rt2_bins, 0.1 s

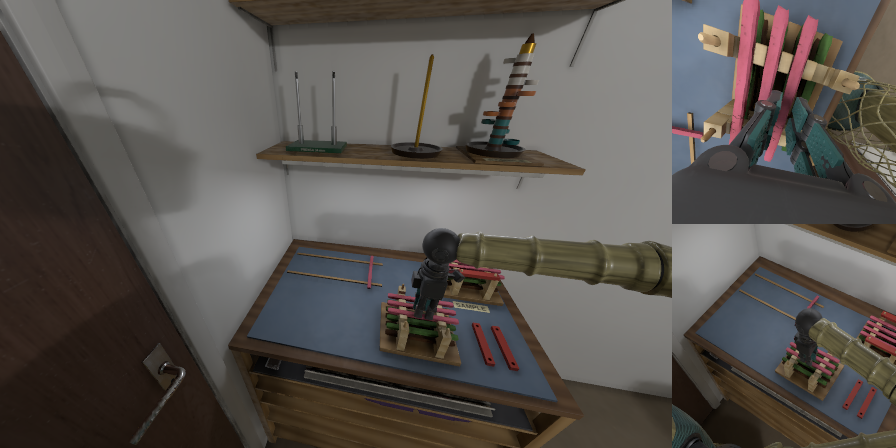R 552 -315 140, 0 -1 -100, -95 31 0, 17. Base. Camera 140 -11 693, 86 -9 -51, -11 -99 0

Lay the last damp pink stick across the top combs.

0 133 129 141 128 128 118 204 128 128 128
